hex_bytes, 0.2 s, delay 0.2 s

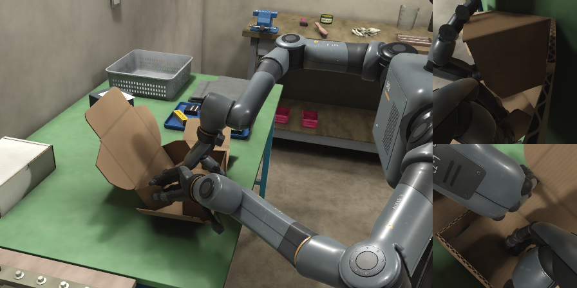R 10 648 929, 43 90 -3, -90 43 4, 87, tips 17 -5 124, 28 98 125, 6 99 125, -17 99 121. L -112 624 854, -87 46 15, -17 0 -98, 0, tips 16 -37 123, 24 -52 124, 6 -52 124, -13 -51 121. Base. Camera 1548, 2 49 87, 100 -5 0

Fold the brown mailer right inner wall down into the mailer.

80080080080080080040F8077F17FF8008008008008008008008008008728067B77F27FB7F9FFF80081680F7FF7F080C8007EA809800800800800800800
